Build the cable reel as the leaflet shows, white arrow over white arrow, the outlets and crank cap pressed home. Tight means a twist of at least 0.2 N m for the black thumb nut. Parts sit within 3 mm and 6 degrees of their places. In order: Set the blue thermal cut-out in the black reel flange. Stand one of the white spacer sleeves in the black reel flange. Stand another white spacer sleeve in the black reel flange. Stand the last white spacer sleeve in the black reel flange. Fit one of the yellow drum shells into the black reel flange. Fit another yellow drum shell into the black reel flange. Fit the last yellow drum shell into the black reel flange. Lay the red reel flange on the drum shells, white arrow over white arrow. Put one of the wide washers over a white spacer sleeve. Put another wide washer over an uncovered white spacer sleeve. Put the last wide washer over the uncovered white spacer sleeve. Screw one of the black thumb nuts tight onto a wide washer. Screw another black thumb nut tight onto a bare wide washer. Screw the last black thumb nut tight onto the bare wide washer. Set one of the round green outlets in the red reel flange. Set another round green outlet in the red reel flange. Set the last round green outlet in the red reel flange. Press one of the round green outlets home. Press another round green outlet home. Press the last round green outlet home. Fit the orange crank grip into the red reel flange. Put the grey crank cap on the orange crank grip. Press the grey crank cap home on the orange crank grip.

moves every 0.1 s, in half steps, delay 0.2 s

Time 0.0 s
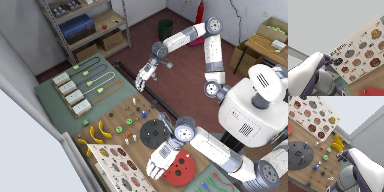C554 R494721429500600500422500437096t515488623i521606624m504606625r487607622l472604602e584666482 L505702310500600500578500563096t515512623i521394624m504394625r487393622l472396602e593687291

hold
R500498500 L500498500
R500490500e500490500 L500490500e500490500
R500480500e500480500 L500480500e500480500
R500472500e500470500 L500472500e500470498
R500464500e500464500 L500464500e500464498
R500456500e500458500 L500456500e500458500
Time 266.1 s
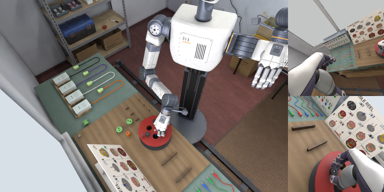C554 R514768374501600500441501419019t515528624i524563625m506562625r490543556l478542551e496740469 L608652380500600500545500589096t515512623i521394624m504394625r487393622l472396602e686651386

R500500500500504500500t501496500i500506500m500505500l501498503
R500500500500502500500t500498500i500503500r500498506l501498506e495498497
Ri499501500r500499504
R500500500502484501500
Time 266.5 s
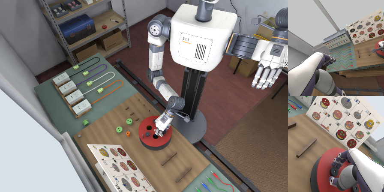C554 R514768374501600500423500436030t515524624i524569625m507569625r490542557l478540552e504741466 L608652380500600500545500589096t515512623i521394624m504394625r487393622l472396602e686651386

R501502498500440500500r500500502l500500502
R500500500500404500500
R499500502500388500500r500500502l501500502e368468525
R499498502498384499500r500500502
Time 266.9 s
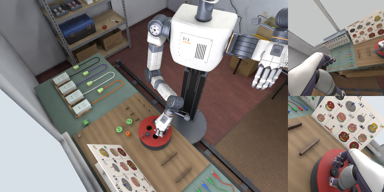C554 R515768374500600500435500424032t515523624i524570625m507570625r490541562l478539557e498740468 L608652380500600500545500589096t515512623i521394624m504394625r487393622l472396602e686651387

R500500500499384497500r500500502
R500498500501384498500r500500502
R498498499501388498500
R498498499499390497500
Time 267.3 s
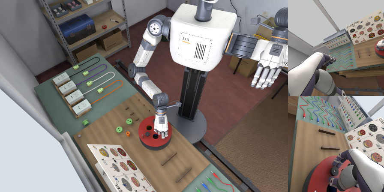C554 R515768374499600500512500401032t515523624i524570625m507570625r490541565l479539559e471731470 L608652380500600500545500589096t515512623i521394624m504394625r487393622l472396602e686651387

R498498499499392497500
R498498499499390497500e484458425
R501498498501388498500
R504498498501388498500
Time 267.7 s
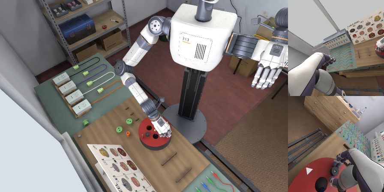C554 R514768374499600500580501440032t515523624i524570625m507570625r490541566l479539559e455717458 L608652380500600500545500589096t515512623i521394624m504394625r487393622l472396602e686651387

R502498497501386498500
R503500499501386498500t500505500i500495500m500495500
R502498501501386498500
R500498500502396501500t500505500i500495500m500495500
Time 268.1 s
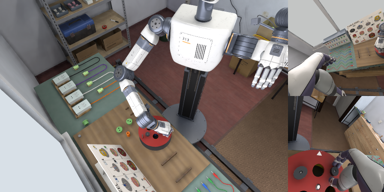C554 R514768374499600500599501517032t515523624i524570625m507570625r490541566l479539559e459711440 L608652380500600500545500589096t515512623i521394624m504394625r487393622l472396602e686651386

R501498498502434501500t500502500i500495500m500495500
R503500499502476501500t500499500i500495500m500495500
R500504500502510501500t500501500i500499500m500499500
R497510501500536500500t501513497i499495498m499496498r500500499l500500499
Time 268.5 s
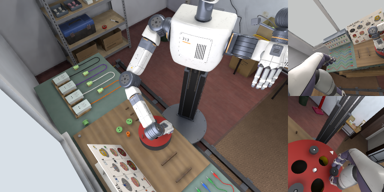C554 R514768374500600500565500576022t515527625i524564626m507564626r490541566l479539559e469706425 L608652380500600500545500589096t515512623i521394624m504394625r487393622l472396602e686651386

R497508501499570502500t502524492i498490496m499491495r500500497l500500497
R500506500499594502500t504529489i498486495m499488494e451524573
R499504502500608500500r500500497l501501497
R499504502501612498500i498486495m500488495r500500497
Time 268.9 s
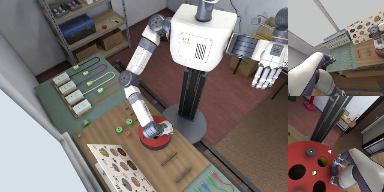C554 R514769374500600500582500558018t514529624i524563625m506562625r490540565l479539558e466708430 L608652380500600500545500589096t515512623i521394624m504394625r487393622l472396602e686651387

R499504502500610500500t505527490l501501498
R501504503500610500500t506527490r500500497l500500498
R501504503498608499500
R502504501498606499500t507527490r500501497l500500498
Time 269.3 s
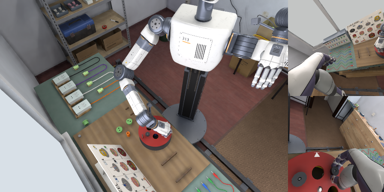C554 R514769374499600501599501483017t513530624i524562625m507562625r490540561l479540555e457713448 L608652380500600500545500589096t515512623i521394624m504394625r487393622l472396602e686651387

R502504501498604499500
R502502501500604500500
R501500498500500500500t510527489m498486494r500501498l500501499e500500500
hold
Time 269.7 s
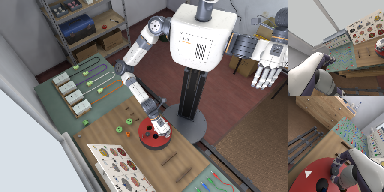C554 R514769374500600501559500419017t511530624i525562625m507563625r490541558l479540552e457720463 L608652380500600500545500589096t515512623i521394624m504394625r487393622l472396602e686651387

hold
hold
Ri497485495m500488495r500501499l500501499
hold
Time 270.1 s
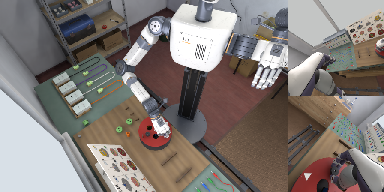C554 R514769374500600501559500419017t515530624i524562625m506561625r490542556l478541551e457720463 L608652380500600500545500589096t515512623i521394624m504394625r487393622l472396602e686651386

R502502501500506500500t507531487i497483493m499486493
R502506501500514500500t507532487i496482493
R502506501500520500500
R499504502500522500500t509532486
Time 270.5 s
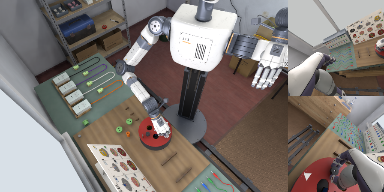C554 R514769374500600500558500419017t514530624i525562625m506561625r490543555l478542551e457720463 L608652380500600500545500589096t515512623i521394624m504394625r487393622l472396602e686651387

R497506501502524501500
R498506499502524501500
R498504499500520500500
R499504502500514500500
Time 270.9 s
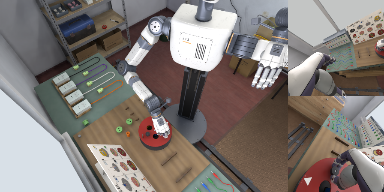C554 R514769374500600500546500411017t513530624i523562625m505561625r490543555l478542550e460723465 L608652380500600500545500589096t515512623i521394624m504394625r487393622l472396602e686651387

R499506502502510501500
R498506499502508501500
R498504499500508500500
R497504501500510500500
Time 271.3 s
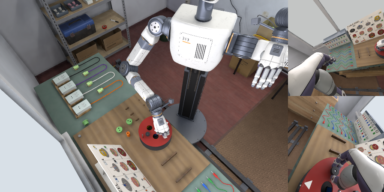C554 R514769374501600500536500407017t512530624i523562625m505562625r490543555l478542550e462725467 L608652380500600500545500589096t515512623i521394624m504394625r487393622l472396602e686651387

R499504502500510500500
R500506500502508501500
R500506500502508501500t512532486
R499504502502510501500
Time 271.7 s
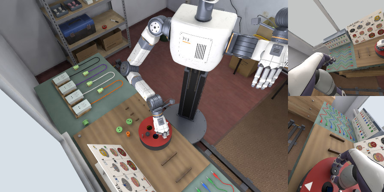C554 R514769374501600500531500405017t512530624i523562625m505562625r490543555l478542550e463726467 L608652380500600500545500589096t515512623i521394624m504394625r487393622l472396602e686651387

R499504502500510500500
R499506502500508500500
R499504502500512500500
R499504502502518501500
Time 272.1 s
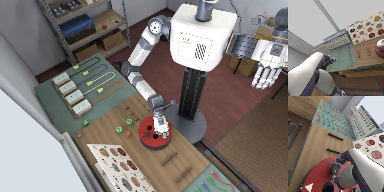C554 R514769374501600500527500404017t512530624i523562625m505562625r490543555l478542550e465727468 L608652380500600500545500589096t515512623i521394624m504394625r487393622l472396602e686651387

R500506500502520501500
R500506500502516501500
R499504502500510500500
R499504502500508500500
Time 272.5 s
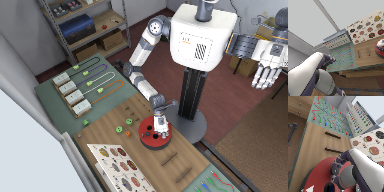C554 R514769374501600500517500402017t512530624i523562625m505562625r490543555l478542550e467729469 L608652380500600500545500589096t515512623i521394624m504394625r487393622l472396602e686651387

R497506501500510500500
R499504502502510501500
R499504502502510501500
R500506500502510501500t513532486
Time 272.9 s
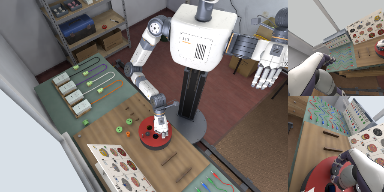C554 R514769374501600500512500401017t512530624i523562625m505562625r490543555l478542550e469730469 L608652380500600500545500589096t515512623i521394624m504394625r487393622l472396602e686651387

R499504502500510500500
R499504502500510500500
R500506500502510501500
R499506502502510501500
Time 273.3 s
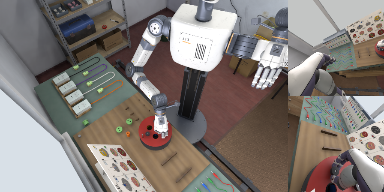C554 R514769374501600500506500400017t512530624i523562625m505562625r490543555l478542550e471731470 L608652380500600500545500589096t515512623i521394624m504394625r487393622l472396602e686651387

R499504502500512500500
R499504502501518498500
R499506502503522499500t514533486i498481493
R500506500502524501500
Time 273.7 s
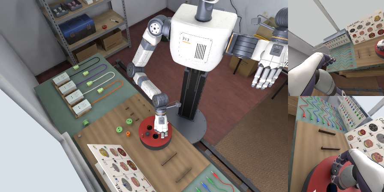C554 R514769374500600500500500400017t512530624i523562625m505562625r490543555l478542550e473732470 L608652380500600500545500589096t515512623i521394624m504394625r487393622l472396602e686651387

R499504502502520501500
R500504500500516500500
R500506500500512500500
R500504500500510500500t515532486i495480492
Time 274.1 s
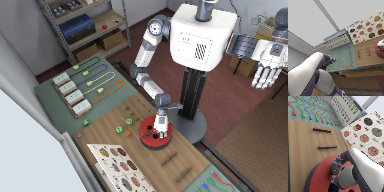C554 R514769374501600500486500401017t512530624i525562625m505562625r490543555l478542550e477734470 L608652380500600500545500589096t515512623i521394624m504394625r487393622l472396602e686651386

R500504500502508501500
R500506500502508501500
R500506500502514501500
R499504502500520500500t506531486i497482492m501486494
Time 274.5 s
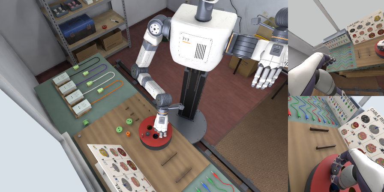C554 R514769374501600500480500402016t515530624i524562625m504561624r490543555l478542550e479735470 L608652380500600500545500589096t515512623i521394624m504394625r487393622l472396602e686651387

R498504503500522500500
R496504502502524501500
R497504501502520501500t506531486m501485493e518506495
R496504502502514501500
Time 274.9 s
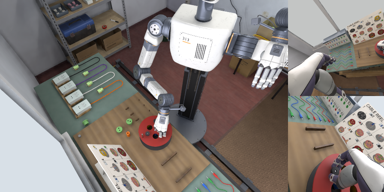C554 R515769374501600499470500405016t519531624i523561625m504562625r490543555l478542550e483737470 L608652380500600500545500589096t515512623i521394624m504394625r487393622l472396602e686651386

R496504502500512500500
R496504502500510500500
R496504502502510501500
R496504502503510499500
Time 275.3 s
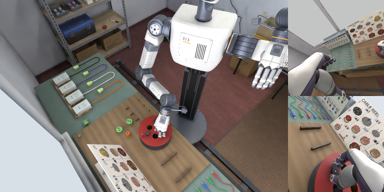C554 R515769374501600499460500408016t516531624i523561625m505563625r490543555l478542550e486738470 L608652380500600500545500589096t515512623i521394624m504394625r487393622l472396602e686651386

R496504502503510499500
R496504502500510500500
R496504502500510500500
R496504502502510501500t508531487i498484494m500482492
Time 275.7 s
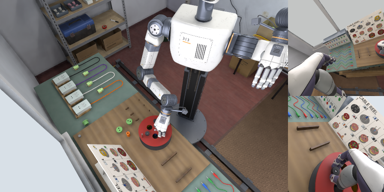C554 R515769374501600500456500410016t515531624i523561625m505564625r490543555l478542550e488738469 L608652380500600500545500589096t515512623i521394624m504394625r487393622l472396602e686651386

R496504502502510501500
R496504502500510500500
R497504501501514498500i496484494
R497504501503518499500
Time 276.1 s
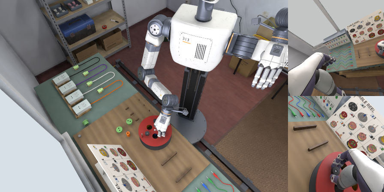C554 R515769374500600500451500413016t514531624i525560624m505564625r490543555l478542550e490739469 L608652380500600500545500589096t515512623i521394624m504394625r487393622l472396602e686651386

R496504502502522501500
R496504502502524501500t511531486
R496504502500522500500
R496504502500516500500
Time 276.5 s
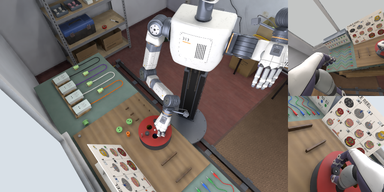C554 R515769374501600500442500418016t512531624i524559625m505564625r490543555l478542550e493740468 L608652380500600500545500589096t515512623i521394624m504394625r487393622l472396602e686651386

R499500502500496500500t515532486
hold
hold
hold
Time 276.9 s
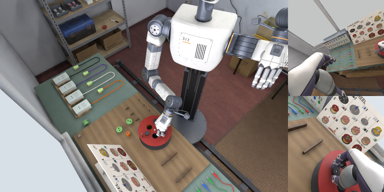C554 R515769374501600499437500422016t511531623i524559624m505564625r490543555l478542550e496740468 L608652380500600500545500589096t515512623i521394624m504394625r487393622l472396602e686651386

hold
Rt511523492i497489496m500486495
R500498500t503507499i499497499m500496499
Rt500499500i500501500m500501500
Rt501497500i500503500m500503500
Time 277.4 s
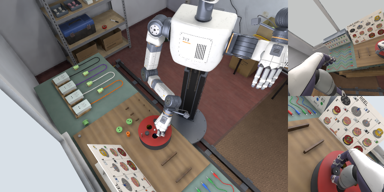C554 R515769374500600499438500421016t511531624i524559625m505565626r490543555l478542550e495740468 L608652380500600500545500589096t515512623i521394624m504394625r487393622l472396602e686651386

Rt502495500i500506500m500505500r500500501
R497496501t503492500i500511500m501508499r500499502l500499501
R491472504t503495500i499511500m501505499r500498506l500499504
R479450510500502500500t502495500i500508500m501503500r500499504l501498506
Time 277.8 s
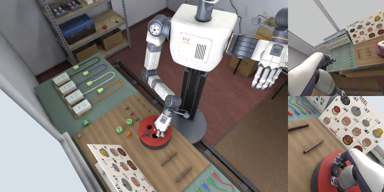C554 R515769374501600499438500422026t512526624i524564625m505569626r490543556l478542551e495740468 L608652380500600500545500589096t515512623i521394624m504394625r487393622l472396602e686651386

R449460524t501490500i500511500m500508500r500499506l501499504
R419484541502502501500t501491500m500508500r500499505e446492544
R404498550502502501500r500499504l500500502e433486560
R401502551500504500500e436482566
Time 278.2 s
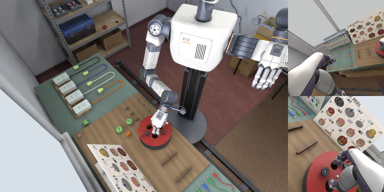C554 R507761377501600499437500422047t514516624i524578625m506578625r490541563l478540556e492739469 L608652380500600500545500589096t515512623i521394624m504394625r487393622l472396602e686651386

R402506549r500500501e440478568
R402506549500502500500l500500501e442472568
R403504547502502501500e445468567
R403506547502504501500l501499502e446462565
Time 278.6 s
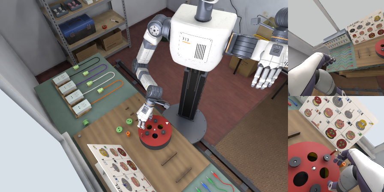C554 R486762388500600500435500424054t515513624i524581625m506581625r490540566l478540558e479736482 L608652380500600500545500589096t515512623i521394624m504394625r487393622l472396602e686651386

R405512548
R412522545500502500500
R431538534500502500500
R455552521
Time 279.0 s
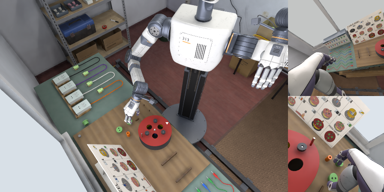C554 R466764398500600500434500425054t515512624i524581625m506581625r490540566l479539560e468728496 L608652380500600500545500589096t515512623i521394624m504394625r487393622l472396602e686651387

R478558512
R495554504
R500534500
R500512500
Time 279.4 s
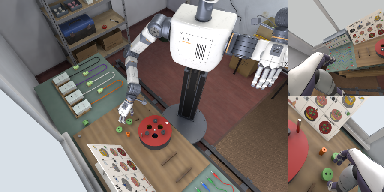C554 R458775402500600500434501425054t515512624i524581625m506581625r490540566l479539560e465724504 L608652380500600500545500589096t515512623i521394624m504394625r487393622l472396602e686651387

hold
hold
R502508501
R503518502t500506500i500495500m500495500
R503524502
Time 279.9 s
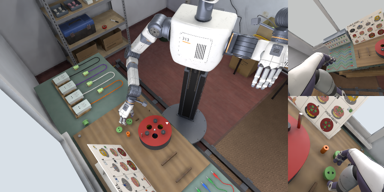C554 R458778402500600500434500425054t515512624i524581625m506581625r490540566l479539560e467725504 L608652380500600500545500589096t515512623i521394624m504394625r487393622l472396602e686651387

R500524500i500495500m500495500
R501518498t500504500i500496500m500496500
R500508500i500496500m500496500
Rt500503500i500496500m500496500
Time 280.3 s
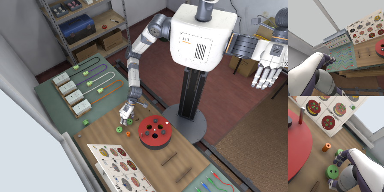C554 R458782403500600500434500425044t515518624i524576625m506576625r490540566l479539560e468726504 L608652380500600500545500589096t515512623i521394624m504394625r487393622l472396602e686651387

Rt500503500i500496500m500496500
R500500500t500500501m500496500
Ri500501500m501500500
Rt501508499i499499500m500498499r500500499l500500499
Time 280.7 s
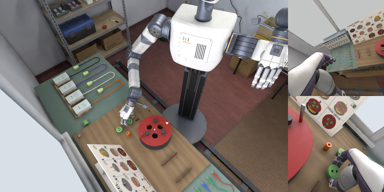C554 R458783403500600500433500425037t515520624i524572625m506572625r490540566l479539560e469726504 L608652380500600500545500589096t515512623i521394624m504394625r487393622l472396602e686651387

R500496500t501515496i499495499m500495498r500500497l500500497
R500472500t501518496i499492499m500493498
R501442498500502500500t501515496m500492497r500500497l501500497
R512418493500508500500t501516496i499490498m500490497r500500497e485496486
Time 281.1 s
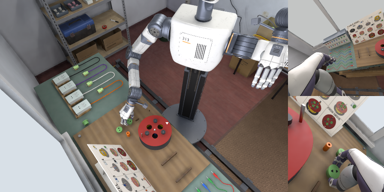C554 R458783403500600500434500425035t515522624i524572625m506571625r490540565l479539558e469726504 L608652380500600500545500589096t515512623i521394624m504394625r487393622l472396602e686651387

R525410487500516500500l501501498e498508470
R539430480500524500500i499491498m500491498r500500497l500500498
R551458473500532500500
R557480470502536501500r499500497l500500498
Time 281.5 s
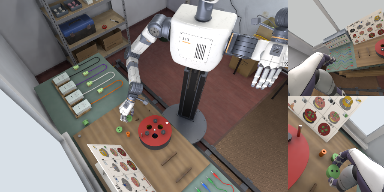C554 R460768401500600500429500429034t515522624i524571625m506571625r491540561l479540555e467726502 L608652380500600500545500589096t515512623i521394624m504394625r487393622l472396602e686651386

R557490470502536501500
R557496470500538500500
R556496472500538500500r500501499l500501499
R556494472500536500500e560520429
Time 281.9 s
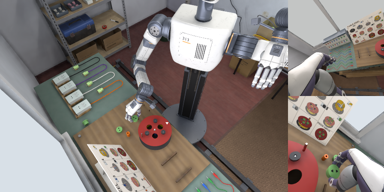C554 R472761396500600500414500449034t515522624i524571625m507571625r490540558l479540553e479735488 L608652380500600500545500589096t515512623i521394624m504394625r487393622l472396602e686651386

R554494471500536500500e556514431
R554496471500536500500r500502499l500501499e560508432
R553498472501534498500e560504439
R539510480503524499500
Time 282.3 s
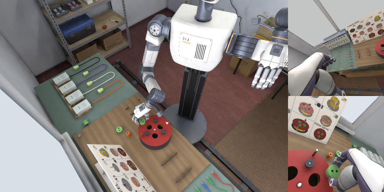C554 R483760390500600500403500474034t515522624i524571625m507571625r490540557l478541552e492740473 L608652380500600500545500589096t515512623i521394624m504394625r487393622l472396602e686651386

R524522489502514501500
R509518496500506500500
R503508499
hold
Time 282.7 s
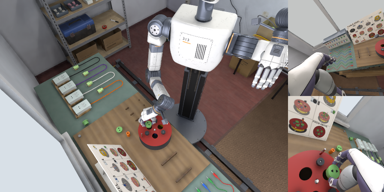C554 R492762385500600501400500493034t515522624i524571625m507571625r490542556l478542551e502740464 L608652380500600500545500589096t515512623i521394624m504394625r487393622l472396602e686651386

hold
hold
R502500501498502503500
R502502501498502506500
